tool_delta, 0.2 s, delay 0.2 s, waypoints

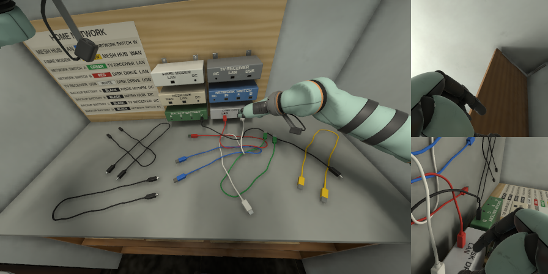R 119 300 403, -3 66 75, -100 -2 -3, 16, tips 13 20 104, 13 59 105, 5 36 62. L -76 -87 292, 39 -21 90, -79 42 44, 16, tips 13 -19 104, 13 -59 105, 5 -36 62. Base. Head 17 27. Camera 414, -6 70 71, 100 9 0

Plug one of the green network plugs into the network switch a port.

R500502498500500500501t500499500i500500500m500500500 L500501500500500500501t500500500i500500500m500500500 B500500500 E499500
